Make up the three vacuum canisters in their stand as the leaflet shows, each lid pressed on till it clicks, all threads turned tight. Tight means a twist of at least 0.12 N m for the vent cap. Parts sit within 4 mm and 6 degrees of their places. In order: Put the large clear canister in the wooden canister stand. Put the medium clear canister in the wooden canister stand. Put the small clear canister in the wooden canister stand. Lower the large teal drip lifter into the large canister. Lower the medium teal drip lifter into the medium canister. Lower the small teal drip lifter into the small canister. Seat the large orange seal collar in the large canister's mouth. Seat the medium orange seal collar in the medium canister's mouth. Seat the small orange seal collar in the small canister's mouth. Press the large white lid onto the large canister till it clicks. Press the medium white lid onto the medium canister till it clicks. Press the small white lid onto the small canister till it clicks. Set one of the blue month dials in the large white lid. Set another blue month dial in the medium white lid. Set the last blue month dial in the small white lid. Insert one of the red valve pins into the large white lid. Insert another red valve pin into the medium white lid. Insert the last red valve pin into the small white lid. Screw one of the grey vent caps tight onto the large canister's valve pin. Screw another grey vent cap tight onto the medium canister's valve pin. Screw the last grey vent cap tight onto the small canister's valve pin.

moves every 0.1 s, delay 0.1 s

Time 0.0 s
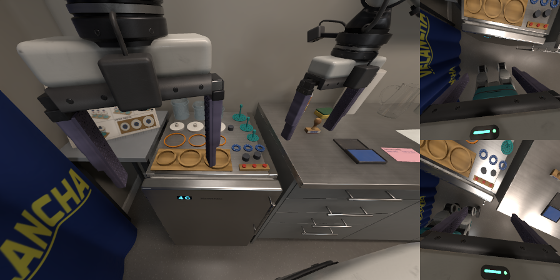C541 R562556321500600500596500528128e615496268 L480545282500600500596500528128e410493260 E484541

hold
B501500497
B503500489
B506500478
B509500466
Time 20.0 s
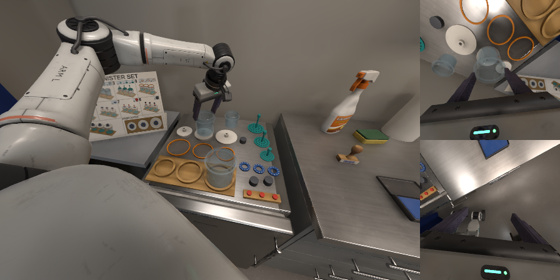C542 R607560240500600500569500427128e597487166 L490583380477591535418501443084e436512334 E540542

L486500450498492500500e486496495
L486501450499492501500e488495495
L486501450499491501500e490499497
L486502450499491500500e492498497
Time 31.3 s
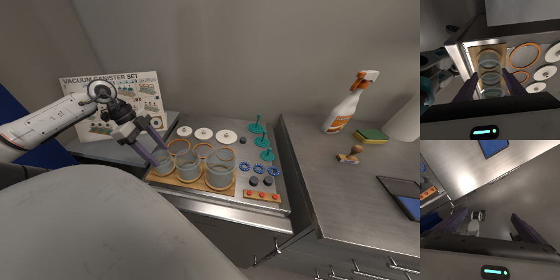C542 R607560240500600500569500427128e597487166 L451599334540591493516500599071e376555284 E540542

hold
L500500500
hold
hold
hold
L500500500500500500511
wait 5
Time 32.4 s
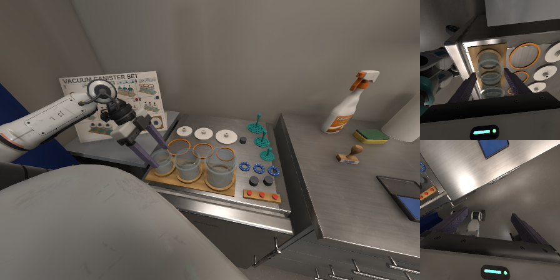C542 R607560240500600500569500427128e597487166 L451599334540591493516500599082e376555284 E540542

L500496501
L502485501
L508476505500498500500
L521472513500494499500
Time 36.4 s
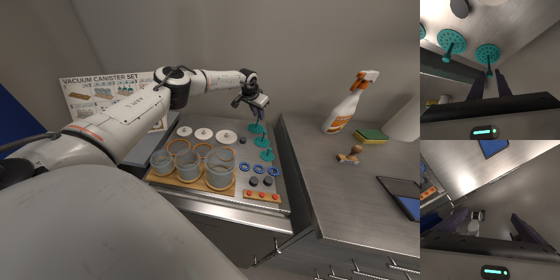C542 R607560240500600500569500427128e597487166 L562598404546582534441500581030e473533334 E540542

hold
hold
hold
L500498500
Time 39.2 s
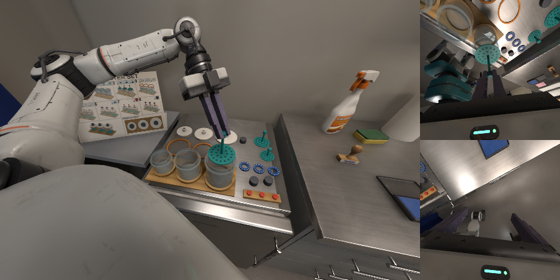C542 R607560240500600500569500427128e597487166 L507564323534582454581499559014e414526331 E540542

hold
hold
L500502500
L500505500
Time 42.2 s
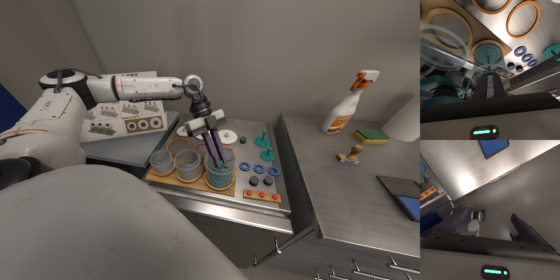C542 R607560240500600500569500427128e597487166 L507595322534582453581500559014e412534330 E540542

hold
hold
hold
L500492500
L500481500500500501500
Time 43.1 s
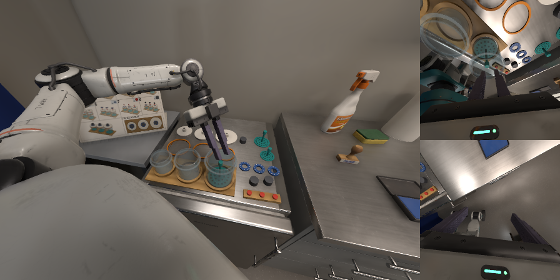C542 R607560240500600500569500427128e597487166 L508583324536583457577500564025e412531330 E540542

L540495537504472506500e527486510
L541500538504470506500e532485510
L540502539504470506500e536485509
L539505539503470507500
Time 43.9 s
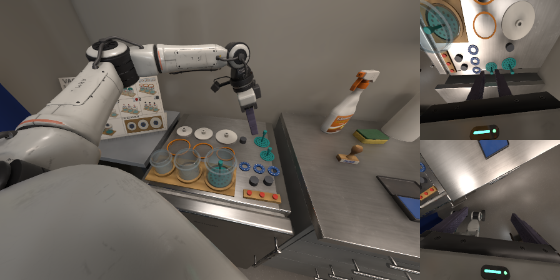C542 R607560240500600500569500427128e597487166 L542582355536593498501501600029e445520337 E540542

L534515534500472507500
L530516530499474506500
L525518525499477505500
L518520519499480504500
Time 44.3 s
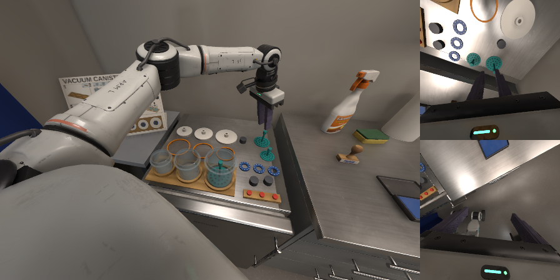C542 R607560240500600500569500427128e597487166 L557588370523597509460501591029e472521333 E540542

L511517512500486503500
L504509505
L501503502501499500500
hold
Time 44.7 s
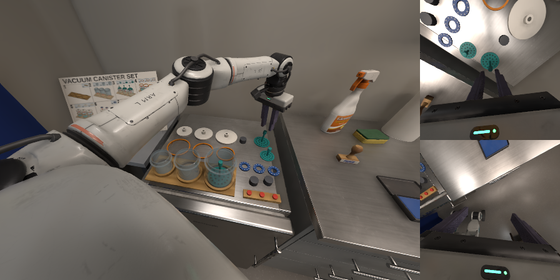C542 R607560240500600500569500427128e597487166 L562594375517598512441500581029e487527327 E540542

hold
L499509501
L499516502
L499519502
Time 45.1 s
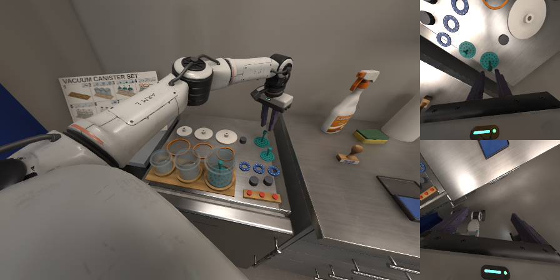C542 R607560240500600500569500427128e597487166 L562596375517598512441500581029e487527327 E540542

L500517501
L500512500
hold
L500501500
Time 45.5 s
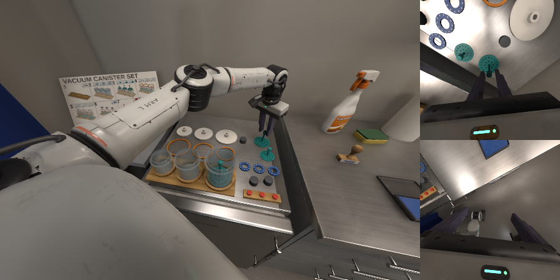C542 R607560240500600500569500427128e597487166 L562603376517598512442500581029e487531328 E540542

hold
hold
L500500500500500500479
hold
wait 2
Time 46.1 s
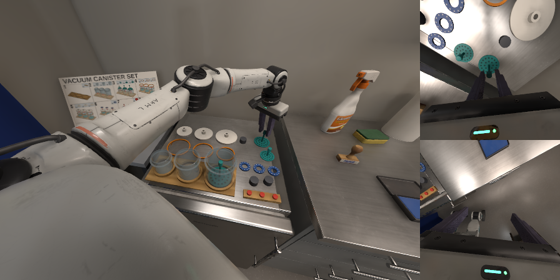C542 R607560240500600500569500427128e597487166 L562603376517598512442500581029e487531328 E540542

hold
hold
L499494499500501500500
L497483498500503500500
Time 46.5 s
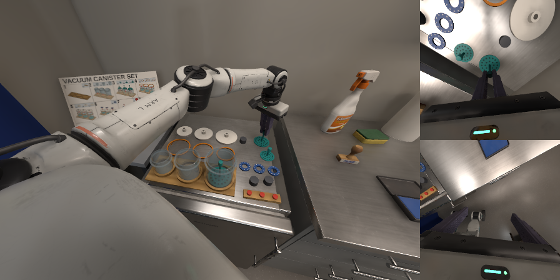C542 R607560240500600500569500427128e597487166 L562603376517598512442500581014e487531328 E540542

L489473494500507500500
L476469486500512500500
L466469481499516500500e450472515
L462471479499517500500e449476511
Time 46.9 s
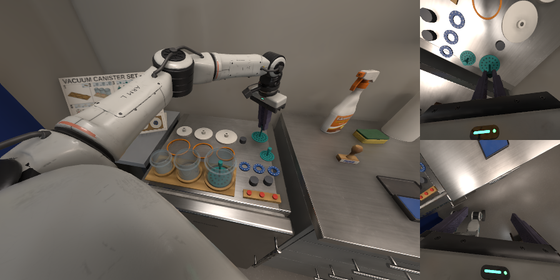C542 R607560240500600500569500427128e597487166 L554591371519598511454499589014e476524332 E540542

L460474478499517501500
L460476477499518501500
L459477477498518501500
L458478477499518501500
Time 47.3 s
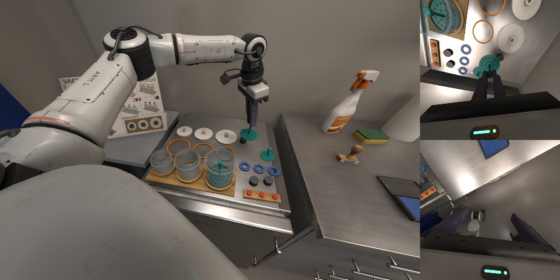C542 R607560240500600500569500427128e597487166 L537580362521598505479499598014e454516336 E540542

L458479477499517501500
L457481476499517501500
L457482476499518501500
L456484476499518501500
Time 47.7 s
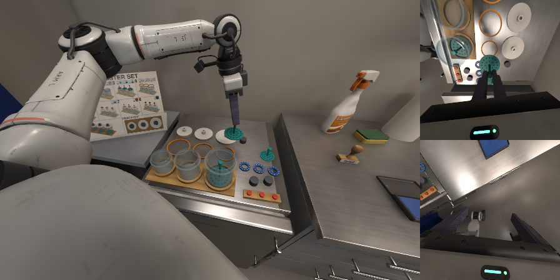C542 R607560240500600500569500427128e597487166 L518571352521598500505499600014e434515334 E540542

L456486476499518501500
L455488475499518501500e463506487
L454491475499517501500
L454495475499517501500
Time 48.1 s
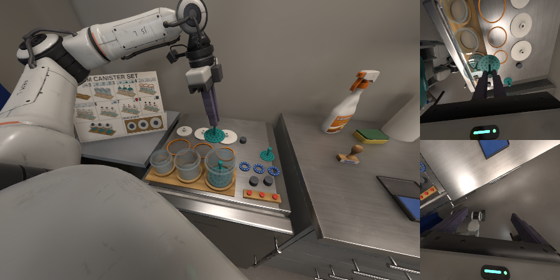C542 R607560240500600500569500427128e597487166 L499565341521598494532499595014e416517330 E540542

L455504476499518501500
L458515477499518501500
L468522482499515501500
L481525490499512501500
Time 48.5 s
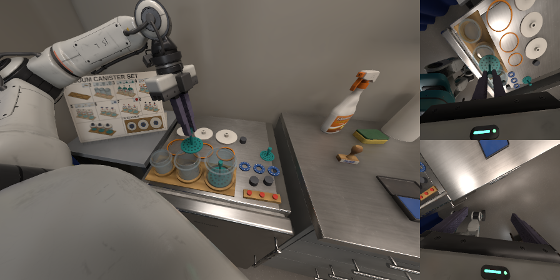C542 R607559240500600500569500427128e597487166 L479570330518598489557499582014e398528320 E540542

L492521496499508501500
L498510499
L499502500500501500500
hold
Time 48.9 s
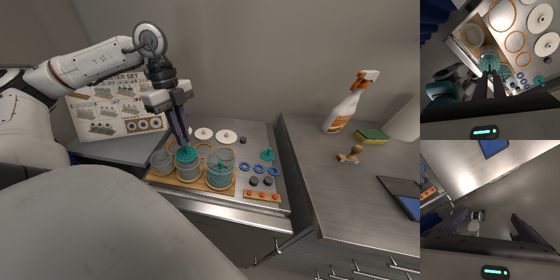C542 R607560240500600500569500427128e597487166 L477575329516598487563500578014e396531319 E540542

L500499500
hold
hold
L501500500
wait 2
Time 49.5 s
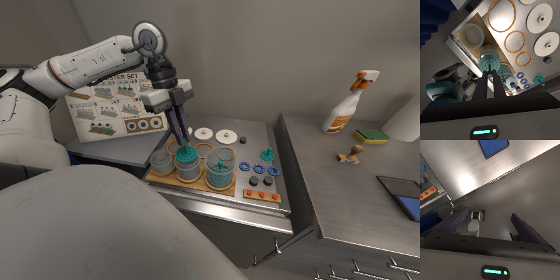C542 R607560240500600500569500427128e597487166 L477575329517598487563500578014e396531319 E540542

hold
L500501500
L500503500
L500506500
L500507500
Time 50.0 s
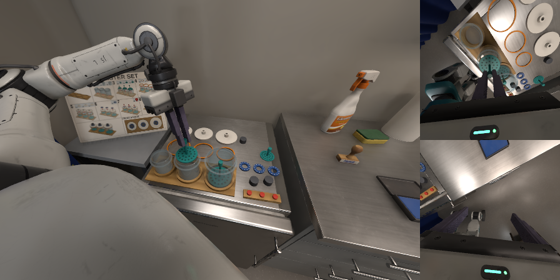C542 R607560240500600500569500427128e597487166 L477576329517598487563500578014e396531319 E540542

L500508500
L500508500
L500508500
L500510500
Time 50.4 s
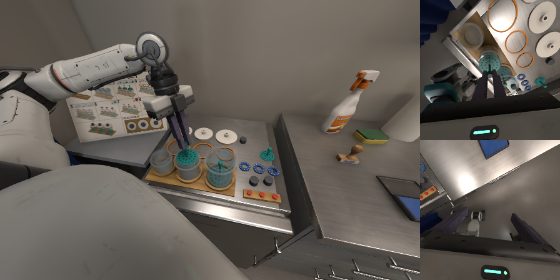C542 R607560240500600500569500427128e597487166 L477579329517598487563500578014e396532319 E540542

L500518500
L500527500
L499531500
L500530500
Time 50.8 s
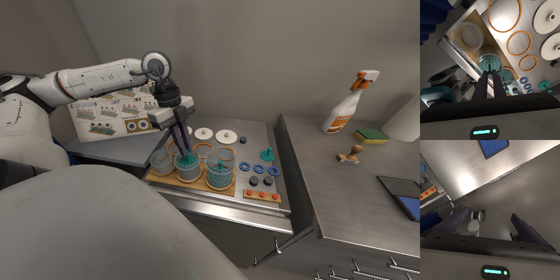C542 R607560240500600500569500427128e597487166 L477589329516598486563500578014e395533318 E540542

L500527500
L500522500
L500512500
hold
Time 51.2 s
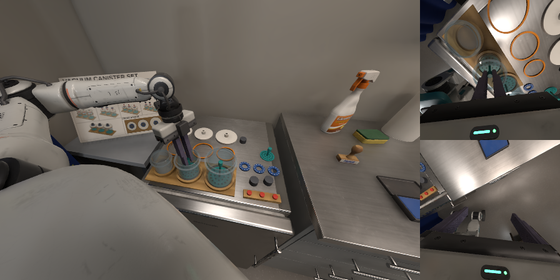C542 R607560240500600500569500427128e597487166 L477600329516598486563500578014e394535317 E540542

hold
hold
L500500500500500501512
hold
L500500500500500500500
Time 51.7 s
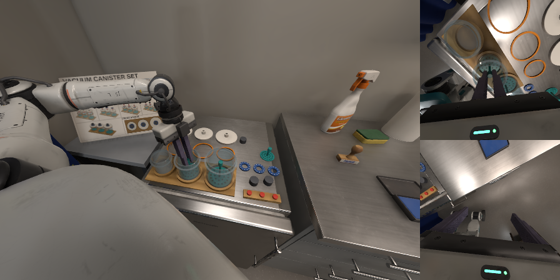C542 R607560240500600500569500427128e597487166 L477600329516598487563500578014e394535317 E540542

hold
hold
hold
L500494500
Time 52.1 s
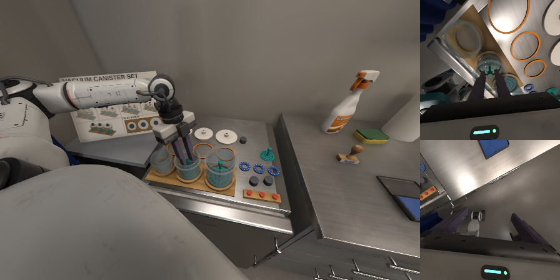C542 R607560240500600500569500427128e597487166 L477600329516598487563500578026e394535317 E540542

L500484500
L502473501
L505465502501502501500
L516466504501504502504e519482515
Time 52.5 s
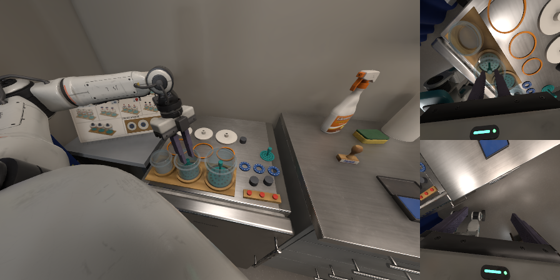C542 R607560240500600500569500427128e597487166 L477593329516598487563500578026e394534318 E540542

L531473508501506502500
L541480512502508502500
L545489512502508502500
L547494512502507502500
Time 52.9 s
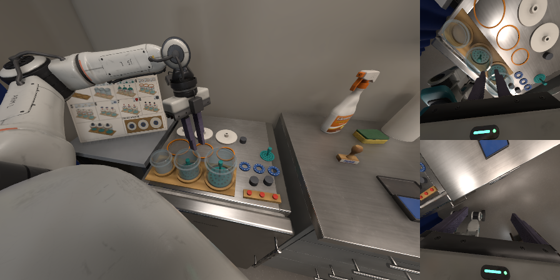C542 R607559240500600500569500427128e597487166 L489581332512599488570500572026e408524327 E540542

L548498512503507502500
L548500513503508501500
L547503514503508501500e550489508
L547505514503507501500
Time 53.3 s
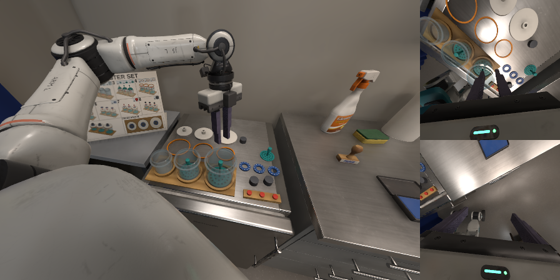C542 R607559240500600500569500427128e597487166 L510579338507599490578501563030e431517335 E540542

L548507514503507501500
L547509513503508501500
L546511513504508500500
L546514514504507500500
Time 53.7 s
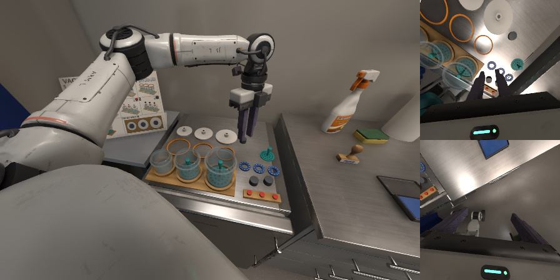C542 R607559240500600500569500427128e597487166 L531582343503600492585502553030e455516335 E540542

L545517514503507501500
L543521513504507501500
L541525513504507500500
L532527511504507500500
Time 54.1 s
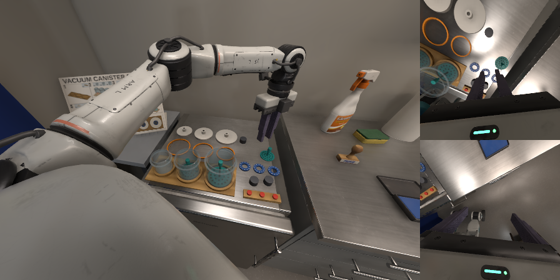C542 R607559240500600500569500427128e597487166 L551589348500600496590501544030e479521330 E540542

L519526508503506500500
L509519505
L503509503502501499500
hold
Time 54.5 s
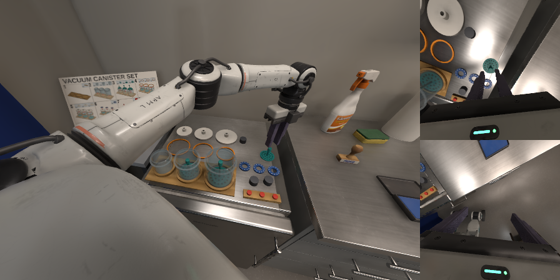C542 R607559240500600500569500427128e597487166 L561599351500600499593501536030e492528324 E540542

hold
L500500501500500500500
hold
hold
